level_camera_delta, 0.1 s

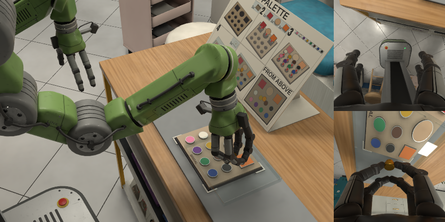R 158 711 583, 25 94 -24, 69 0 73, 17, tips 18 -16 146, 18 17 146, -18 5 142, -18 -6 143. L -282 693 905, 0 100 0, 55 0 -84, 126, tips 18 74 147, 18 -74 147, -18 -74 147, -18 74 147. Base. Camera 803, -1 69 72, 100 2 0

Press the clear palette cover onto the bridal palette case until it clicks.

R483504550500500501485t500517493i500477490m500488494r500512494 L500500500 B500500500
